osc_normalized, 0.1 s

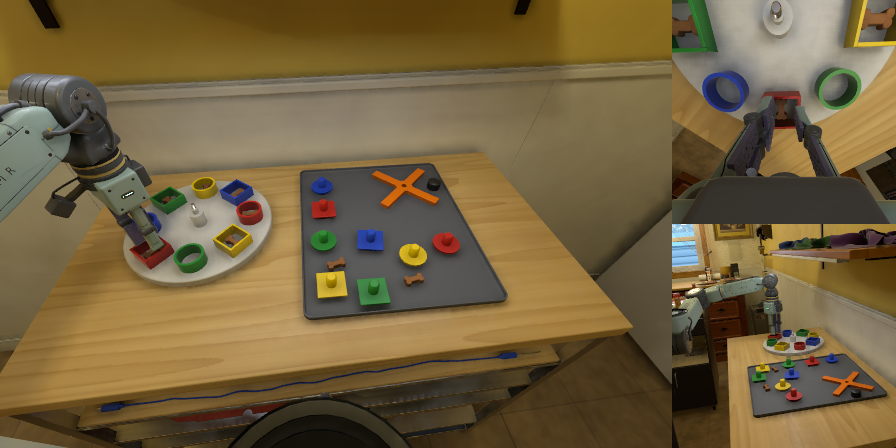R 648 284 938, 0 0 -100, -69 -72 0, 26. Base. Head -7 45. Camera 236 -10 1347, 70 -9 -71, -13 -99 0

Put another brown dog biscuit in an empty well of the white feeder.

[-0.025, -0.128, 0.017, 0.000, 0.006, -0.199, 0.29, 0.000, 0.000, 0.000, 0.000, 0.000]
